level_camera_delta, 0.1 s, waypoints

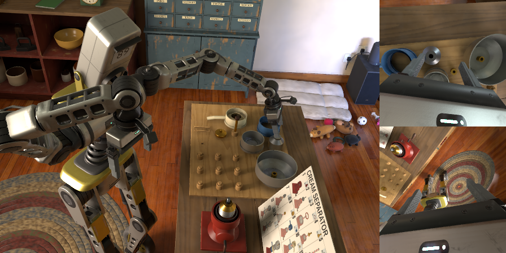R -119 706 675, 0 100 0, -57 0 -82, 110. L 441 1105 1268, 33 94 -12, -33 -1 -94, 84. Base. Camera 2036, 3 66 75, 100 -4 0

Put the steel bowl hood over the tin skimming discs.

R500500499 L517538532500494498500 B500500500
